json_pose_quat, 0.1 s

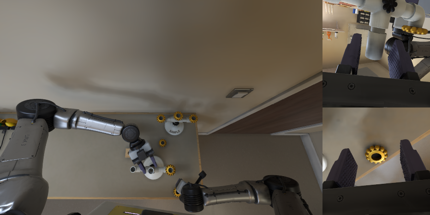R 88 -131 65, 0 0 -100, -46 -89 0, 66. L 173 55 198, -73 -54 -43, 60 -80 0, 43. Base. Head 7 69. Camera 215 7 821, 36 5 -93, 13 -99 0
{"right": {"position": [0.088, -0.131, 0.065], "rotation": [0.001, 0.971, -0.238, 0.001], "gripper": 0.066}, "left": {"position": [0.173, 0.055, 0.198], "rotation": [0.167, 0.801, 0.265, -0.509], "gripper": 0.043}, "base": [0.000, 0.000, 0.000], "head": [0.127, 1.201]}

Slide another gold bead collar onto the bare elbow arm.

{"right": {"position": [0.073, -0.115, 0.061]}, "left": {"position": [0.190, 0.079, 0.211]}}
